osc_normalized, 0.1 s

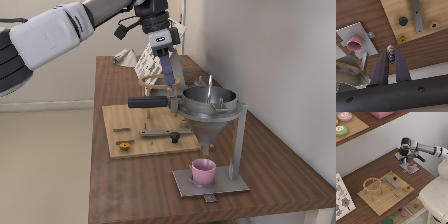R 715 -101 206, 27 -2 -96, 10 100 0, 13. Camera 554 -842 429, 19 90 -38, 98 -20 2

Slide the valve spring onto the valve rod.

[0.037, -0.117, 0.086, 0.003, 0.001, -0.018, 0.85]
